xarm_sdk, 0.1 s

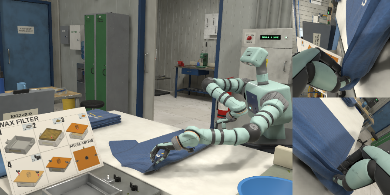R 328 59 856, 4 -4 -100, 73 -68 6, 1, tips 12 35 103, 15 49 105, 3 48 104. L 725 503 857, 48 31 -82, -77 59 -23, 1, tips 15 -35 103, 13 -51 105, 3 -48 104. Base. Camera 774 1710 1386, 0 -98 -19, -100 -1 3
right.set_servo_cartesian([327.7, 59.5, 856.2, 176.6, 0.3, 47.2])
right.set_gripper_position(11)
right.move_thumb(11.9, 35.1, 102.6)
right.move_index(14.8, 49.2, 104.9)
right.move_middle(3.4, 48.4, 104.3)
left.set_servo_cartesian([725.3, 502.8, 856.7, -164.6, 31.4, -119.5])
left.set_gripper_position(12)
left.move_thumb(14.5, -35.4, 102.8)
left.move_index(13.3, -50.7, 105.0)
left.move_middle(3.3, -47.6, 104.0)
base.move(0.0, 0.0, 0.0)

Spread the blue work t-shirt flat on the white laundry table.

right.set_servo_cartesian([316.7, 69.5, 844.6, 177.5, -0.1, 47.3])
right.set_gripper_position(0)
right.move_thumb(15.9, 57.2, 91.5)
right.move_index(16.5, 32.0, 97.7)
right.move_middle(3.9, 40.5, 100.4)
left.set_servo_cartesian([713.6, 513.8, 845.4, -168.0, 30.3, -121.5])
left.set_gripper_position(0)
left.move_thumb(16.2, -57.4, 91.5)
left.move_index(16.3, -32.1, 97.1)
left.move_middle(3.8, -40.9, 100.6)
